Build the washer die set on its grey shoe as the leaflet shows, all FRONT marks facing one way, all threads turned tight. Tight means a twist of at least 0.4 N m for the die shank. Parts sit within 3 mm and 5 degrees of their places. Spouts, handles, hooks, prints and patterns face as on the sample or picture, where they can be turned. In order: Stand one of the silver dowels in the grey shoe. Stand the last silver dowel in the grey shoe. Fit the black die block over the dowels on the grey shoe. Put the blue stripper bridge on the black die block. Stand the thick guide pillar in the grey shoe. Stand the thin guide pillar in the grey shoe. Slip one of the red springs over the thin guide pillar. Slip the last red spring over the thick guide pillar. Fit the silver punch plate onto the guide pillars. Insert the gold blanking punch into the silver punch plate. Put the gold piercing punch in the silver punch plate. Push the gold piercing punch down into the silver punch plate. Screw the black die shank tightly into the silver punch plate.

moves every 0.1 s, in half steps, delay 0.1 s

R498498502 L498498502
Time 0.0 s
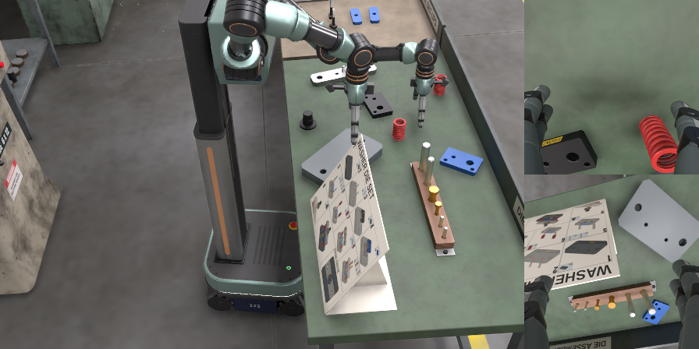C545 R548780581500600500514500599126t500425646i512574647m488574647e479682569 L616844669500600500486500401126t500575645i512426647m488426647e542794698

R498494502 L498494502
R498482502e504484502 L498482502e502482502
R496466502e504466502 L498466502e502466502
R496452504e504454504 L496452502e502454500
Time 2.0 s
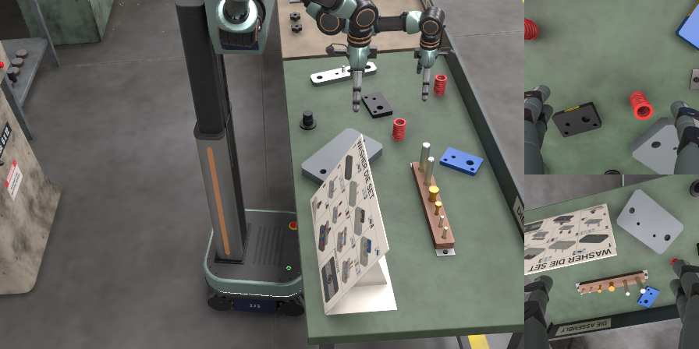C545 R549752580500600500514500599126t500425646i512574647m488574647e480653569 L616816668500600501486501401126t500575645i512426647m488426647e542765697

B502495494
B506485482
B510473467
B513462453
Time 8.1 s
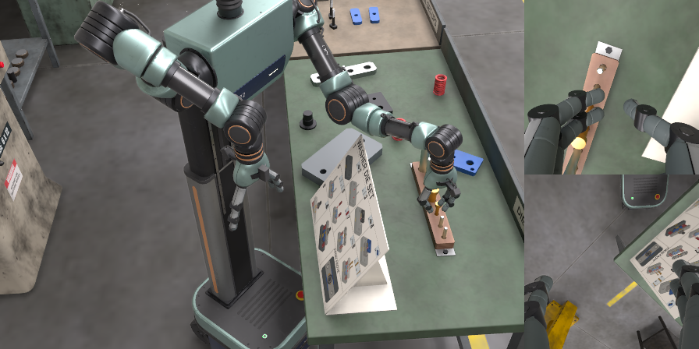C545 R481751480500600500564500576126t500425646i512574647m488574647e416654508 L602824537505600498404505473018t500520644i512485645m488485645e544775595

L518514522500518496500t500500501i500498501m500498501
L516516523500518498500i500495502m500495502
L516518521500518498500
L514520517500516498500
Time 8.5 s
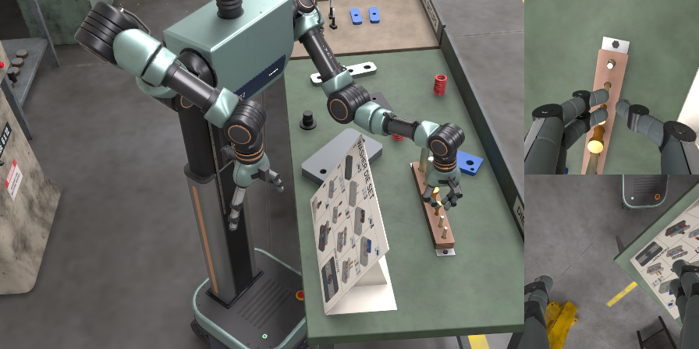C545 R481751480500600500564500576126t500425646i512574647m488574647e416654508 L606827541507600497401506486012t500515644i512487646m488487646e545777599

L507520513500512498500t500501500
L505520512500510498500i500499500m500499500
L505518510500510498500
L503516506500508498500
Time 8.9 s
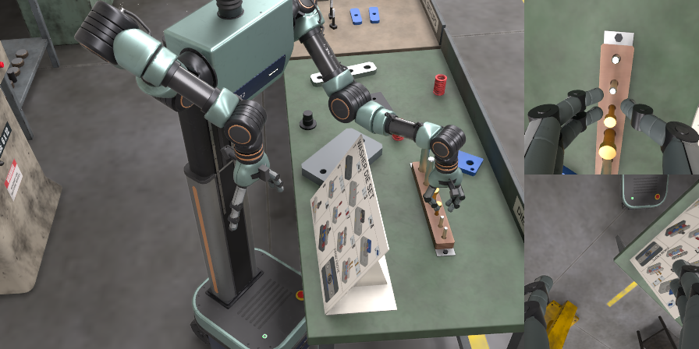C545 R481751480500600500564500576126t500425646i512574647m488574647e416654508 L609832544508600496400508496019t500519645i512483647m488483647e546778601

L500514504500506500500
L498512504
L500508502
L498506502
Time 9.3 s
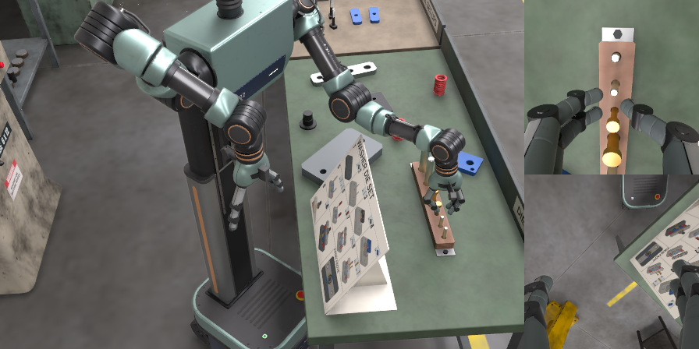C545 R481751480500600500564500576126t500425646i512574647m488574647e416654508 L609835544508600496400508501019t500519645i512483647m488483647e547778602

L498504502
hold
hold
hold
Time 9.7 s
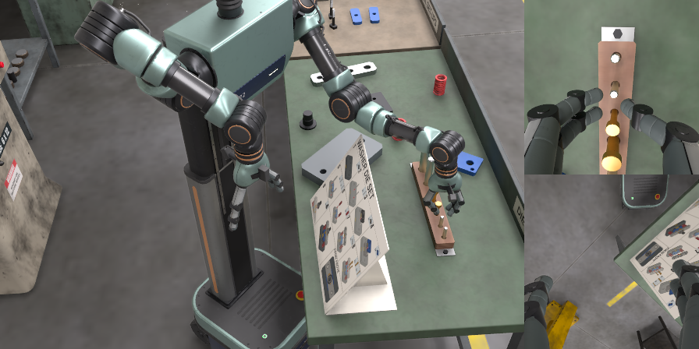C545 R481751480500600500564500576126t500425646i512574647m488574647e416654508 L609837544508600496400508501019t500519645i512483647m488483647e547778602

hold
hold
L498496504
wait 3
L496516502500500498500
L496536502
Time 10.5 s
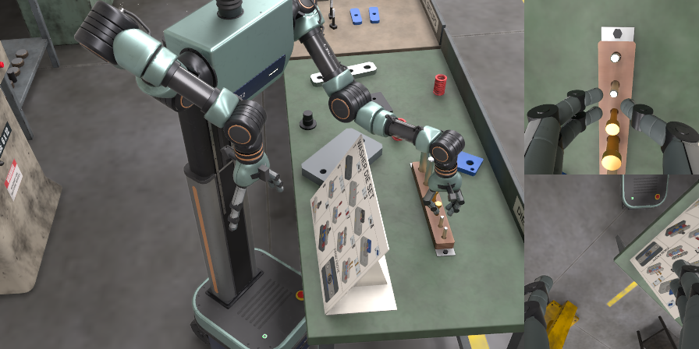C545 R481751480500600500564500576126t500425646i512574647m488574647e416654508 L609836544508600496400508501019t500519645i512483647m488483647e546778602

L496542502
L500528502
L500516502
hold
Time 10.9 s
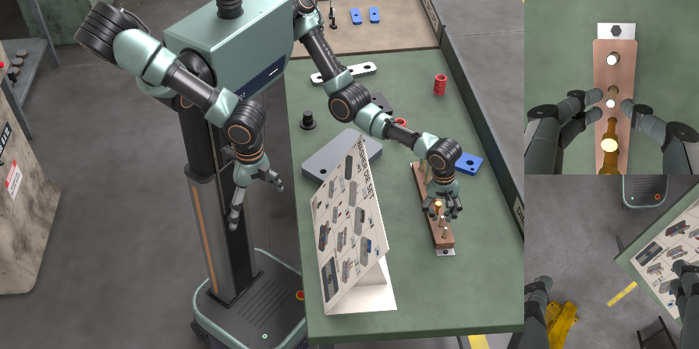C545 R481751480500600500564500576126t500425646i512574647m488574647e416654508 L609844544509600496400509501019t500519645i512483647m488483647e546779602

hold
hold
Lt500495500i500505500m500505500
hold
Li500505500m500505500
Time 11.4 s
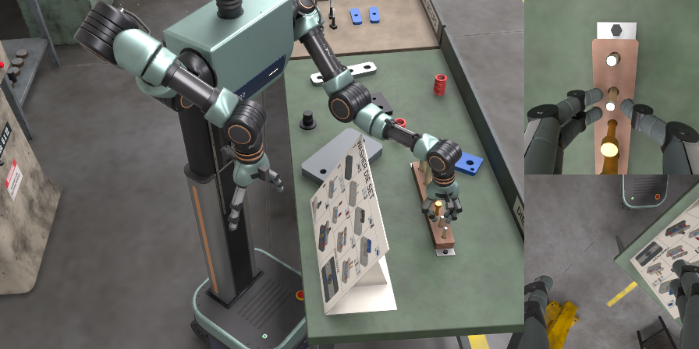C545 R481751480500600500564500576126t500425646i512574647m488574647e416654508 L609844544509600496400509501018t500518645i512483647m488483647e546779602

Lt500495500i500506500m500506500
Lt500495500i500506500m500506500
Li500506500m500506500
Lt500501500i500501500m500506500
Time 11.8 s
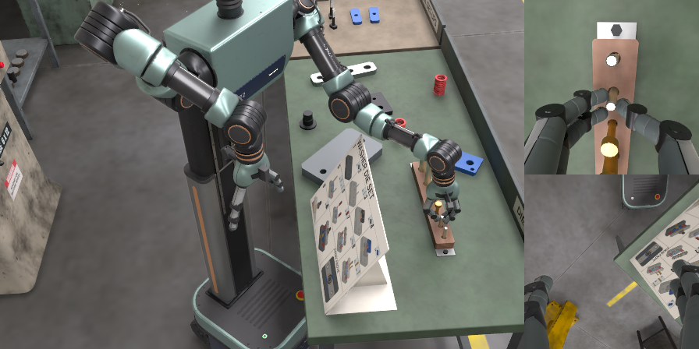C545 R481751480500600500564500576126t500425646i512574647m488574647e416654508 L609845544509600496400509501006t500512645i512489647m488490647e546779602

Lt500497499i500504498m500502499
Lt500491496i500508496m500505497
Lt500485493i500511494m500507495
Li500512495m500507496
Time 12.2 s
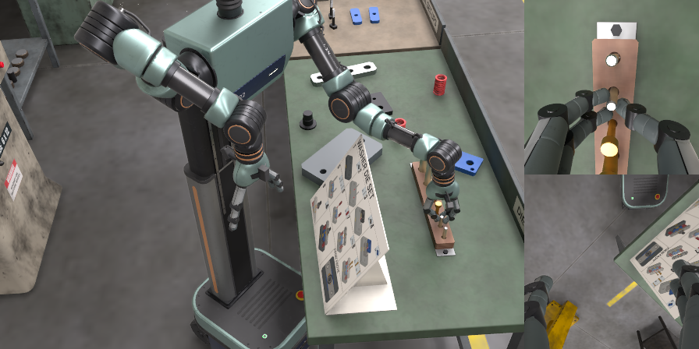C545 R481751480500600500564500576126t500425646i512574647m488574647e416654508 L609844544509600496400509501002t500511646i512490647m488495646e546779602

Li500514494
Lt500489495
Lm500503499
hold
L498486502
